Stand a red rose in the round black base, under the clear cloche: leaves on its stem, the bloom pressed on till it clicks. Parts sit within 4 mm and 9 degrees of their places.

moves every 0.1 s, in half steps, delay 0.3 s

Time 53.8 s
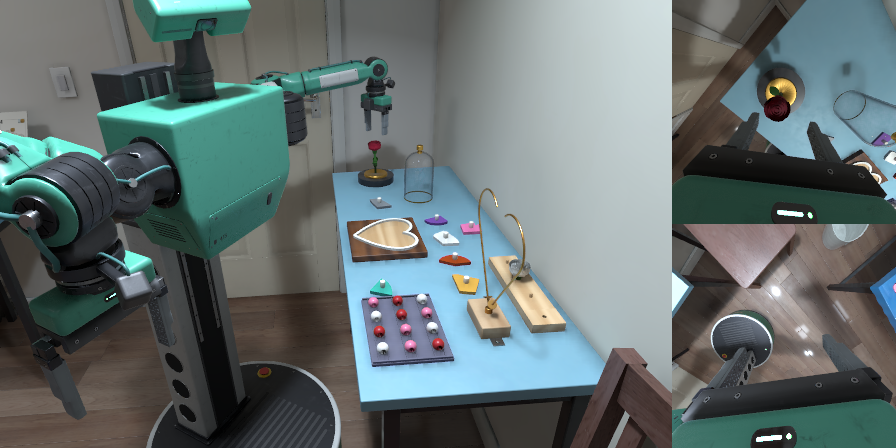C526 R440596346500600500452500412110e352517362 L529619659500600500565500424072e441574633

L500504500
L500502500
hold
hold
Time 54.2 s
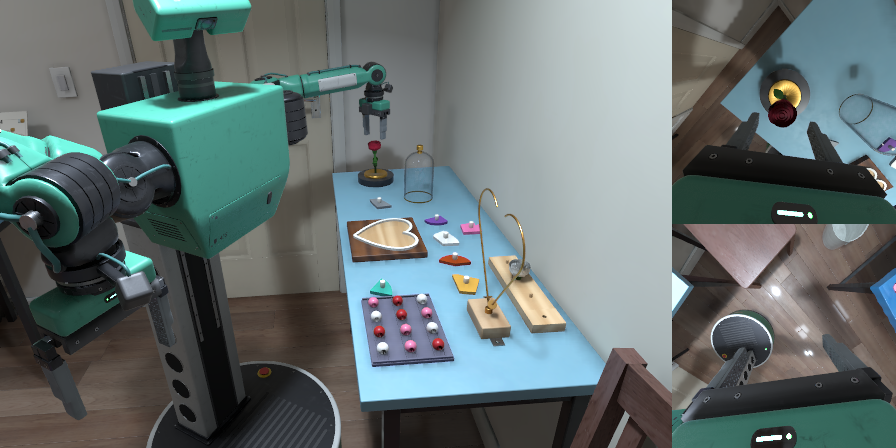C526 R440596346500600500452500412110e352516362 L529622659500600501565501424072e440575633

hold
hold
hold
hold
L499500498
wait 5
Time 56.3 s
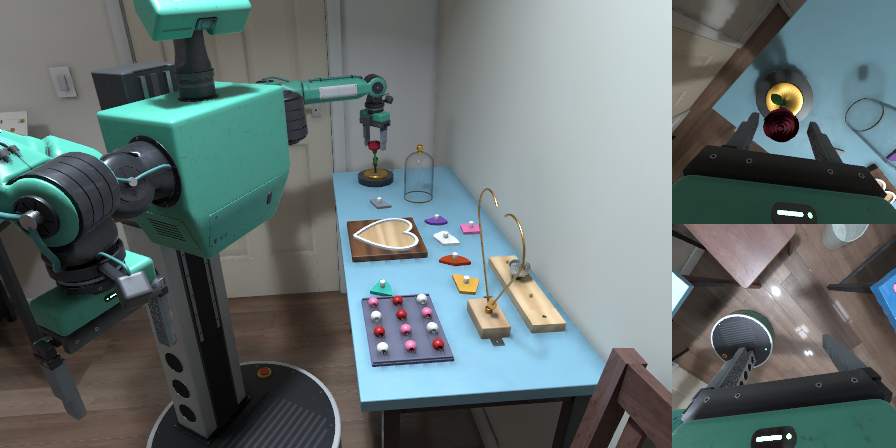C526 R440596346500600500452500412110e352516362 L529633659500600501565501424072e440577632

L497498499500500500472
hold
hold
hold
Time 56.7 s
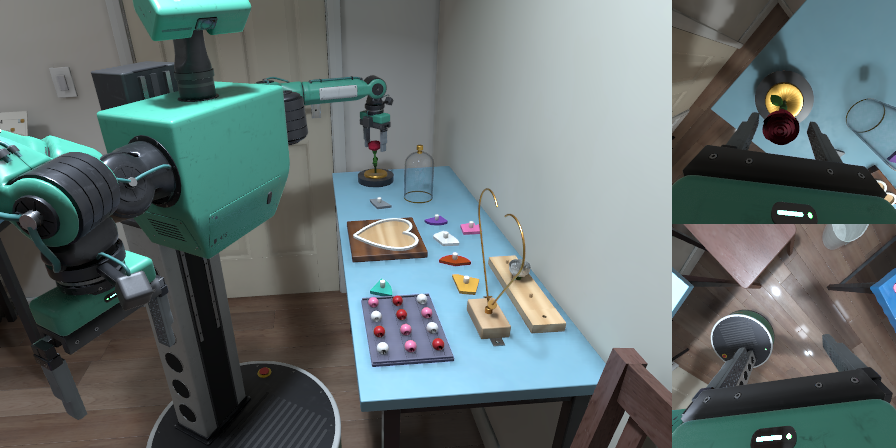C526 R440596346500600500452500412110e352516362 L529633659500600501565501424072e440578632

L500500500
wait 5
L499498498500500500521
hold
hold
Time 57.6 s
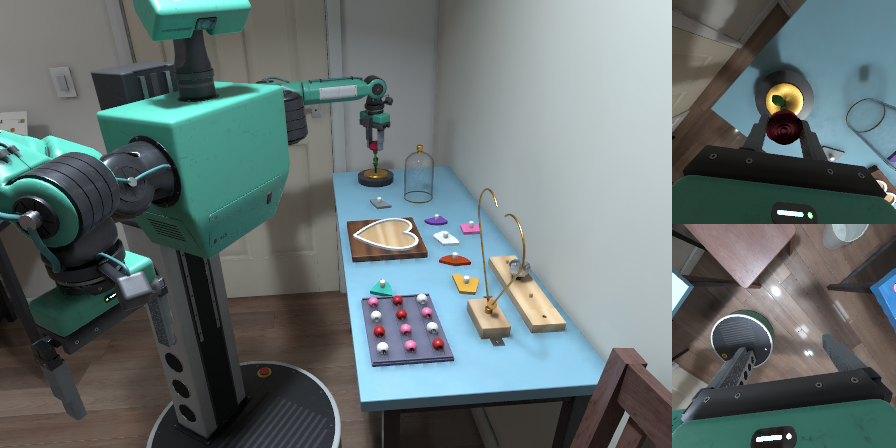C526 R440596346500600500452500412110e352516362 L529633659500600501565501424045e440578632

hold
hold
hold
L502484495500500500482
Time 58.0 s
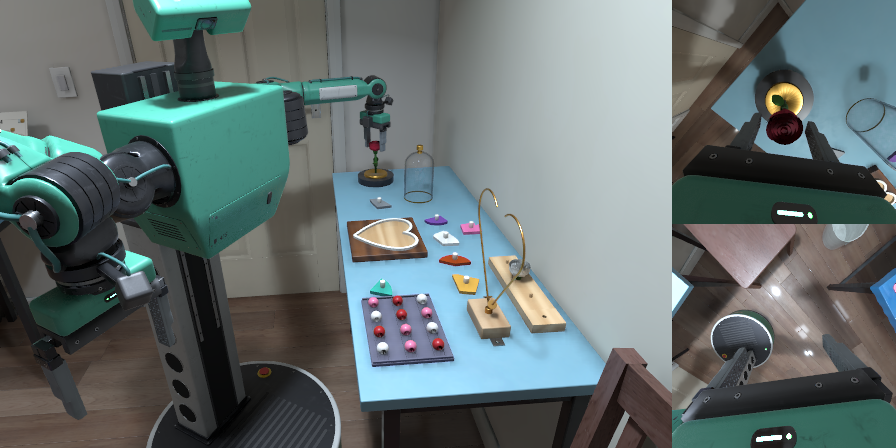C526 R440596346500600500452500412110e352516362 L529633659500600501565501424066e440578632

L510468487
L525454466e519494505
L539448448
L552450432
L559456422
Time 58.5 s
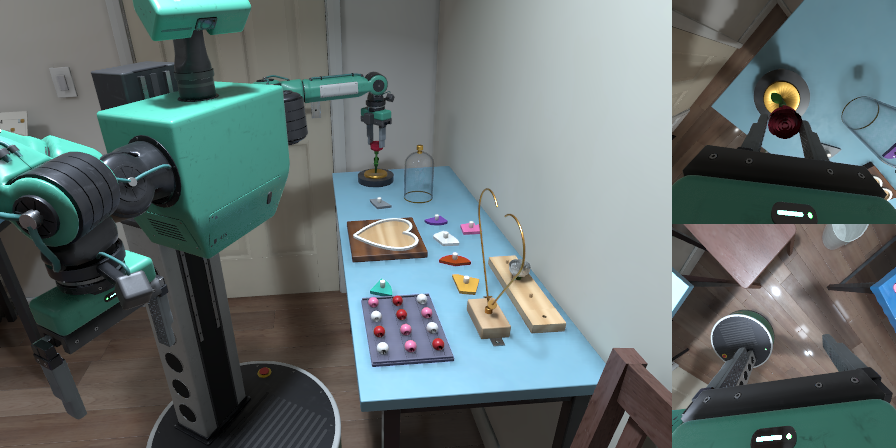C526 R440596346500600500452500412110e352516362 L530629657500600501565501424048e441576633

L560462420e558496509
L562466419
L562470419
L562474419
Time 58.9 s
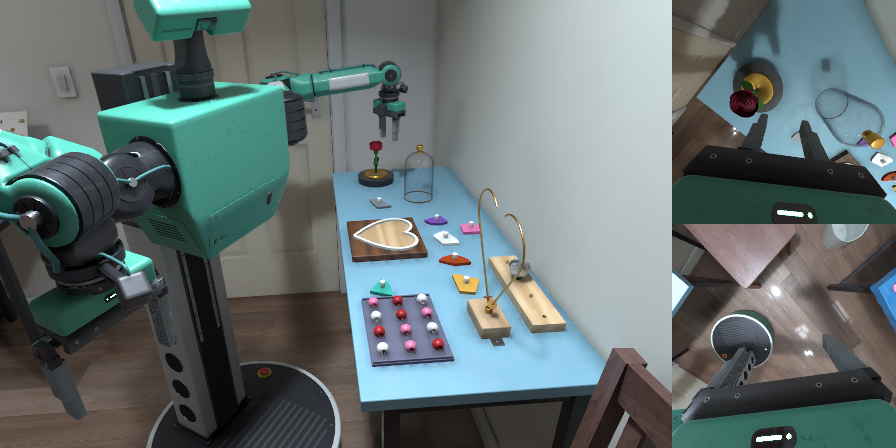C526 R440596346500600500452500412110e352516362 L542619643500600501565501424048e449574635

L557480427e565502502
L546488438
L532496457
L519500473
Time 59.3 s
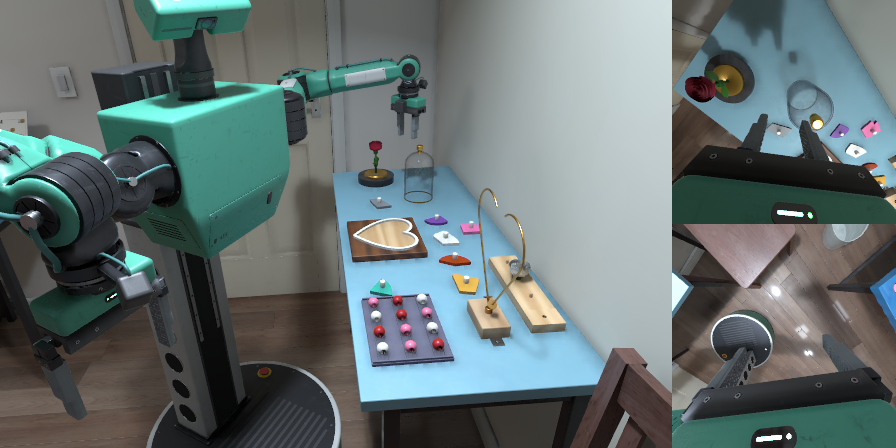C526 R440596346500600500452500412110e352516362 L556613626500600501565501424048e463572636

L509504485
L503504492
L500504496
hold
